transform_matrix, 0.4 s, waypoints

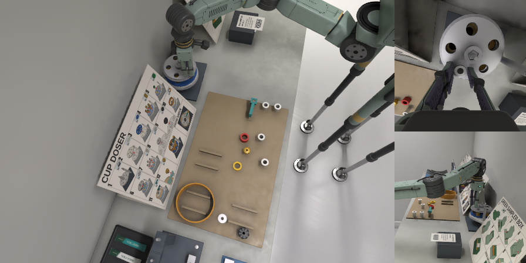R 808 193 132, 1 0 -100, 30 -95 1, 31. Base. Camera 537 753 961, 17 -35 -92, -95 -29 -7
matrix: 0.955 0.298 0.008 0.808 0.298 -0.955 -0.003 0.193 0.007 0.005 -1.000 0.132; gripper: 0.031
base: 0.000 0.000 0.000

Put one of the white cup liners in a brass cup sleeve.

matrix: 0.955 0.297 0.007 0.808 0.297 -0.955 -0.004 0.193 0.006 0.006 -1.000 0.140; gripper: 0.032
